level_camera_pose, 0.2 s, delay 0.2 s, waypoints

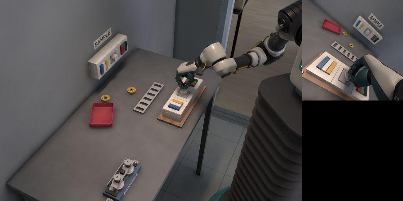R 144 939 1099, 0 100 0, -89 0 46, 0, tips 16 41 123, 23 54 125, 6 54 124, -10 40 65, -21 39 58. Base. Camera 1042, 0 68 73, 100 0 0
R536735525500600500411500546000t500500500i500500500m500500500r500500500l500500500 B500500500

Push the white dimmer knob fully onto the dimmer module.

R536735525500600500411500546005t500495502i500503501m500503501r500500502l500499500 B501500500
